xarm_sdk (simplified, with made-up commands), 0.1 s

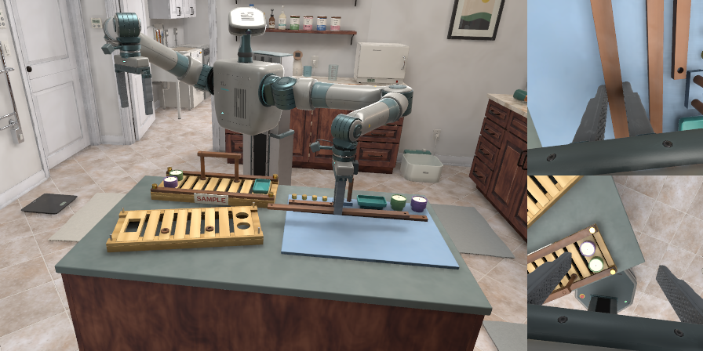R 603 1 317, 0 0 -100, 0 -100 0, 128. L 359 657 68, 0 0 -100, -83 -56 0, 23. Base. Camera 1325 1126 636, -72 -57 -40, -63 78 2
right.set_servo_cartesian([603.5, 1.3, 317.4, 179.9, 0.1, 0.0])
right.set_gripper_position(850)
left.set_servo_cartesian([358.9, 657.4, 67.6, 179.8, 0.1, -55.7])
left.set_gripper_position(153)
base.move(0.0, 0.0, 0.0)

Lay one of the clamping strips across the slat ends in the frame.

right.set_servo_cartesian([603.3, 1.2, 317.4, 179.9, 0.1, 0.0])
left.set_servo_cartesian([416.2, 614.8, 79.1, 179.7, 0.0, -53.7])
left.set_gripper_position(2)
base.move(0.1, 0.0, 0.0)
